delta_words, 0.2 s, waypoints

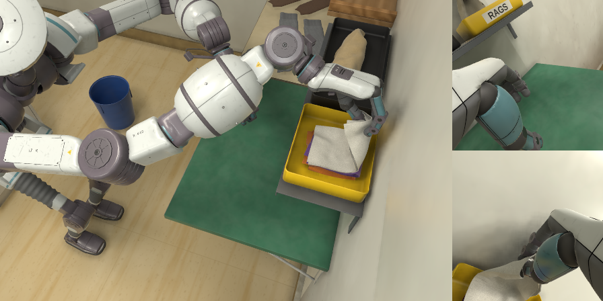R 303 652 509, 43 84 -34, 74 -54 -41, 0, tips 23 49 153, 32 65 155, 7 60 154. L 21 930 782, 6 97 -22, -61 21 76, 75, tips 21 -10 153, 30 -106 154, 5 -106 154. Base. Camera 1918, -1 83 56, 100 1 0

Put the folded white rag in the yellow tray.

R left 2 down 8 away 1 tipaway 1 tipleft 1t501526489i497482492m500492496 L right 0 open 1t500500500i500500500m500500500 B500500500
